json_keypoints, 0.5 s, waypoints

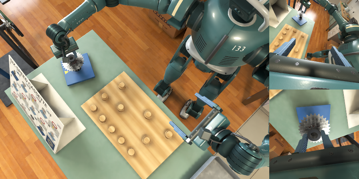R 463 -556 157, -1 -1 -100, 92 -40 -1, 41. L 443 33 449, -26 -81 -53, -95 11 30, 110. Base. Camera 665 -16 1084, -27 -18 -95, -61 80 2
{"right": {"points": [464.2, -554.9, 276.7, 435.4, -543.5, 156.9, 490.9, -567.6, 156.5]}, "left": {"points": [474.0, 130.1, 512.0, 381.3, 40.1, 468.0, 504.6, 25.9, 429.4]}, "base": [0.0, 0.0, 0.000]}

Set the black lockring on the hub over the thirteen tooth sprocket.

{"right": {"points": [464.0, -555.0, 275.7, 448.0, -536.4, 155.7, 478.3, -574.8, 155.7]}, "left": {"points": [473.9, 130.1, 512.3, 381.2, 40.1, 468.2, 504.5, 25.9, 429.6]}}
